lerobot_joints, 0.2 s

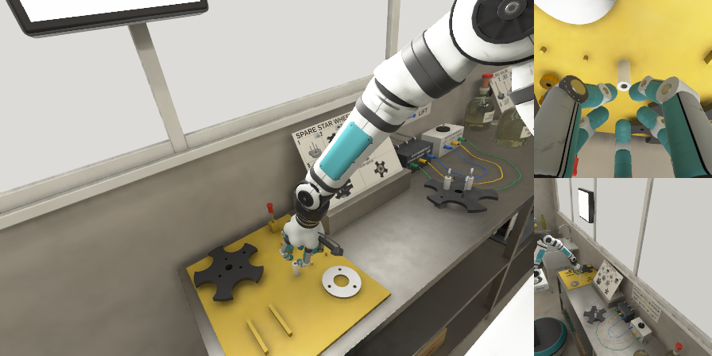R joints -14 24 120 1 17 -36, 576 135 931, 31 8 -95, 60 75 27, 32, tips 0 -24 147, 23 -8 147, 14 19 147, -14 20 146, -23 -8 147. Torso joints 701. Base. Camera 105 424 1489, 78 -39 -48, -52 -84 -16
{"j1.pos": -14.5, "j2.pos": 24.3, "j3.pos": 119.7, "j4.pos": 0.7, "j5.pos": 16.9, "j6.pos": -36.1, "grip.pos": 20, "thumb_x.pos": 0.0, "thumb_y.pos": -23.7, "thumb_z.pos": 146.5, "index_x.pos": 23.0, "index_y.pos": -7.5, "index_z.pos": 146.6, "middle_x.pos": 14.1, "middle_y.pos": 19.2, "middle_z.pos": 146.9, "ring_x.pos": -14.2, "ring_y.pos": 19.7, "ring_z.pos": 146.5, "little_x.pos": -23.0, "little_y.pos": -7.6, "little_z.pos": 146.9, "t1.pos": 701.0, "forward.pos": 0.0, "left.pos": 0.0, "turn_left.pos": 0.0}

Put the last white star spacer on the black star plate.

{"j1.pos": -14.6, "j2.pos": 26.0, "j3.pos": 118.9, "j4.pos": 0.6, "j5.pos": 16.0, "j6.pos": -36.0, "grip.pos": 20, "thumb_x.pos": 0.0, "thumb_y.pos": -24.0, "thumb_z.pos": 145.9, "index_x.pos": 22.8, "index_y.pos": -7.5, "index_z.pos": 146.6, "middle_x.pos": 14.4, "middle_y.pos": 19.7, "middle_z.pos": 146.0, "ring_x.pos": -14.2, "ring_y.pos": 19.8, "ring_z.pos": 146.4, "little_x.pos": -23.5, "little_y.pos": -7.8, "little_z.pos": 146.6, "t1.pos": 700.9, "forward.pos": 0.0, "left.pos": -0.1, "turn_left.pos": 0.0}
